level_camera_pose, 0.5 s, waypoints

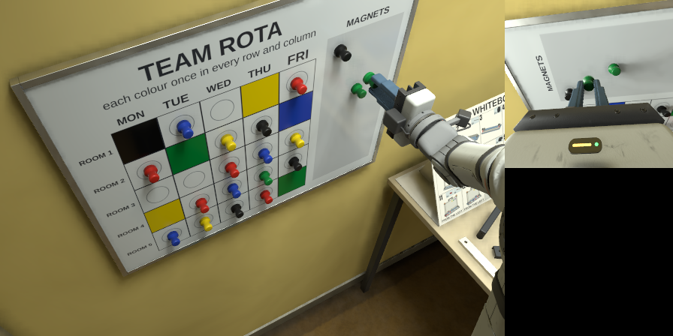R 223 593 680, -46 1 89, -1 100 -1, 19. Camera 1880, -3 78 63, 100 4 0
R556648420454501589499600499019

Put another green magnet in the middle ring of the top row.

R535647410454501589499600499018
